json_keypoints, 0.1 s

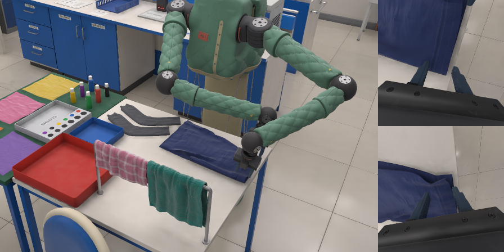R 524 452 52, 20 -11 -97, 1 99 -11, 52. L 666 463 52, -21 -14 -97, -2 99 -14, 52. Base. Camera 2046 899 1242, -73 -39 -56, -49 87 4
{"right": {"points": [500.5, 465.2, 169.0, 524.0, 416.7, 56.0, 524.9, 487.9, 48.3]}, "left": {"points": [691.6, 479.4, 168.4, 665.7, 498.0, 47.3, 667.0, 427.1, 57.3]}, "base": [0.0, 0.0, 0.000]}

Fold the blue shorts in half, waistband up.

{"right": {"points": [505.7, 474.0, 151.8, 530.2, 425.3, 39.1, 531.1, 496.4, 31.3]}, "left": {"points": [692.5, 480.4, 152.3, 666.9, 499.0, 31.2, 668.1, 428.2, 41.1]}, "base": [0.0, -0.2, 0.000]}
